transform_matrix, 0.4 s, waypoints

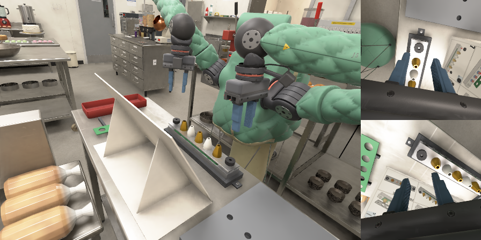R 518 24 1040, 8 9 -99, -74 68 0, 38. L 501 329 1036, 0 11 -99, 100 2 0, 38. Camera 888 602 1273, -50 -73 -47, -84 53 7
right matrix: -0.671 -0.738 0.076 0.518 -0.733 0.675 0.087 0.024 -0.115 0.003 -0.993 1.040; gripper: 0.038
left matrix: -0.017 1.000 -0.005 0.501 0.993 0.017 0.113 0.329 0.113 -0.003 -0.994 1.036; gripper: 0.038

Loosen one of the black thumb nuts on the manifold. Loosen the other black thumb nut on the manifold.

right matrix: -0.996 0.059 0.063 0.517 0.058 0.998 -0.007 0.025 -0.063 -0.003 -0.998 1.008
left matrix: 0.579 0.815 0.027 0.502 0.813 -0.580 0.046 0.324 0.053 -0.005 -0.999 1.002
